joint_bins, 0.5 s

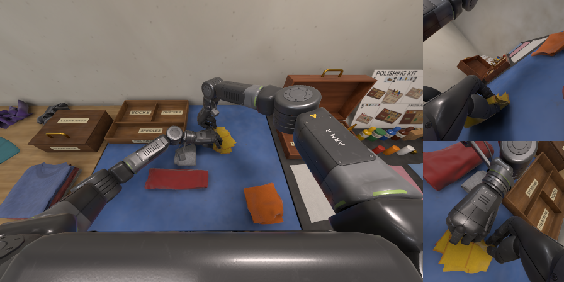R joints 83 1 -104 49 102 -67 -51, 534 -3 75, 5 -45 -89, -9 89 -45, 0, tips 14 35 124, 24 48 125, 5 49 126, -13 47 122, -28 49 109. L joints 36 25 -55 80 107 -42 -76, 447 -31 37, 10 -54 -84, -10 83 -54, 1, tips 14 -36 126, 19 -52 126, 4 -52 126, -13 -49 122, -28 -50 109. Torso joints 363. Base. Head 0 54. Camera 68 1 624, 58 0 -82, 0 -100 0

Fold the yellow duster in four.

124 117 127 113 126 126 126 0 128 128 128 128 128 128 128 128 128 128 128 128 128 128 128 121 128 135 123 136 124 112 0 128 128 128 128 128 128 128 128 128 128 128 128 128 128 128 128 128 128 128 128 128
